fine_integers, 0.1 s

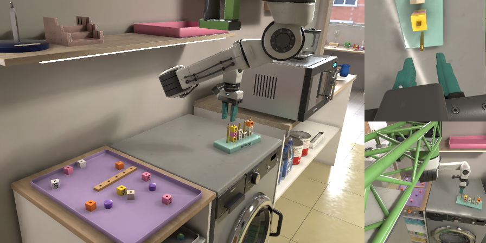R 633 -223 154, 0 0 -100, -100 4 0, 33. Base. Camera -88 896 624, 62 -70 -35, -74 -67 3
63331,-22336,15380,-21782,22600,37,3341,0,0,0

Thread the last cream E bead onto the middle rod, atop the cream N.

63250,-16656,14947,-22809,21498,156,3341,5,-3,-4
